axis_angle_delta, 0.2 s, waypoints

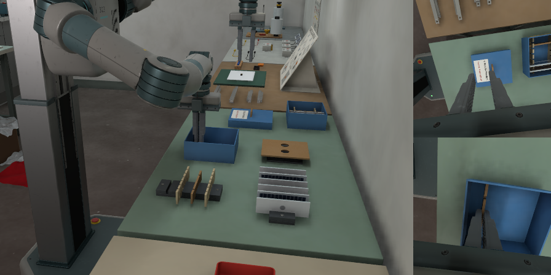R 454 -123 31, 0 0 -100, 100 -1 0, 4. L 566 249 238, 0 -1 -100, 100 0 0, 30. Base. Camera 665 -1353 557, -14 92 -38, 99 16 2

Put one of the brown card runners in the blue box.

right position: 0.0 0.0 0.0; rotation: -0.04 -0.02 1.00 0.8; gripper: 1.4
left position: 0.0 -0.1 0.1
base: 0.0 0.0 0.0
